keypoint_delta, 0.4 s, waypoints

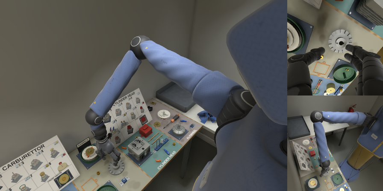R -245 951 638, 8 100 -3, 93 -9 -37, 62, tips 0 -43 176, 15 41 178, -15 41 178. Camera 1042, -2 59 81, 100 3 0

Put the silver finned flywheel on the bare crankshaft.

R521554504495500502504499499t500500500i500500500m500500500
